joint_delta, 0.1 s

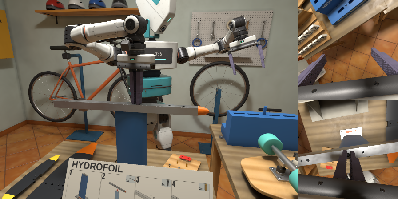R joints 114 48 -104 85 -74 95 90, 507 -293 401, 0 1 -100, -80 -60 0, 9. L joints 126 72 -97 108 -87 99 -25, 458 392 480, 34 8 -94, -80 -50 -33, 128. Torso joints 376. Base. Camera 1102 -547 588, -86 44 -27, 46 89 1

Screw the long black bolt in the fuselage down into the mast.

R509499488502506496799491 L500500500501500500500500 B500500500
